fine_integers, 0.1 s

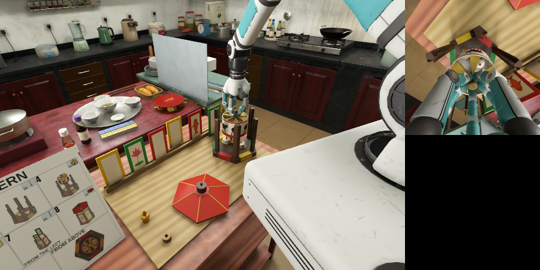R 662 -60 200, 0 0 -100, 95 31 0, 12, tips 0 -14 146, 14 -5 146, 8 11 146, -8 11 147, -13 -4 147. Base. Camera -47 360 642, 77 -29 -56, -38 -93 -3
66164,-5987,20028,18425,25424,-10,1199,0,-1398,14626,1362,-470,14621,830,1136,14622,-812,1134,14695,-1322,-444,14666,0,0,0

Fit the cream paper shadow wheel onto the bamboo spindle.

66245,-5978,19386,18397,25383,-69,58,0,-563,14197,146,-63,13922,124,137,14001,-86,-69,13962,-101,72,13945,7,-3,1
